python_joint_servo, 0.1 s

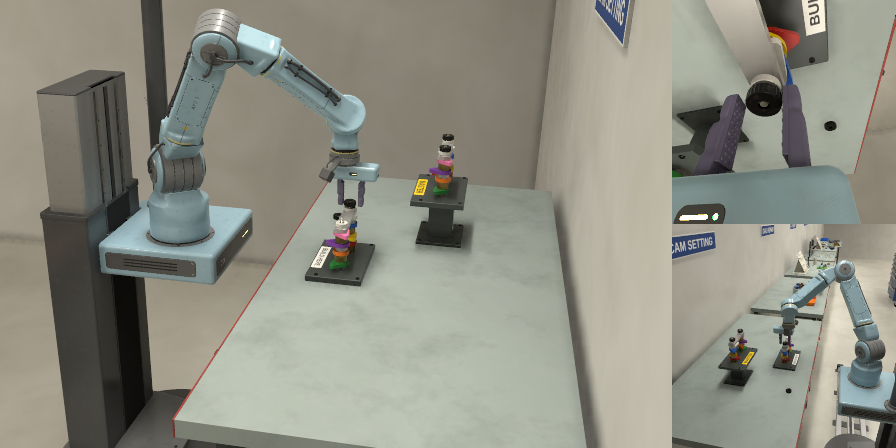R joints 52 32 63 118 -53 61 -73, 475 -35 141, 0 0 -100, -100 3 0, 34. Torso joints 511. Base. Camera 790 -1773 783, -17 91 -37, 98 20 2
arm.servo_j([0.906, 0.559, 1.100, 2.065, -0.933, 1.064, -1.272])
arm.gripper.move(0.034)
torso.move(0.511)
base.move(0.000, 0.000, 0.000)

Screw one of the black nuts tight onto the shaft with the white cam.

arm.servo_j([0.973, 0.632, 1.206, 2.060, -1.045, 1.136, -1.667])
